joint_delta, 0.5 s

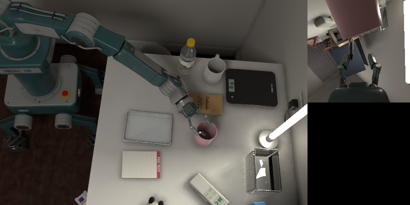R joints 23 69 56 -122 38 -28, 752 -419 148, 57 -80 -17, 81 51 29, 45. Base. Camera 526 -779 1239, 4 39 -92, 100 -4 3

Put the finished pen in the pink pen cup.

R483402631501518518525 B500500500
